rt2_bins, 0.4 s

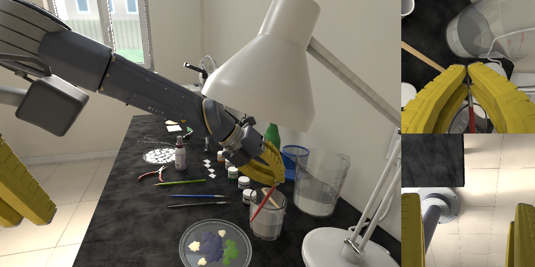R 666 0 238, 0 0 -100, 44 -90 0, 110. L 869 469 102, 70 24 -67, 71 -18 68, 0. Camera 862 -28 393, -36 87 -35, 93 37 -2

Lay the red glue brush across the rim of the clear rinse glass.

0 128 128 128 128 128 128 0 128 128 126 128 128 128 255
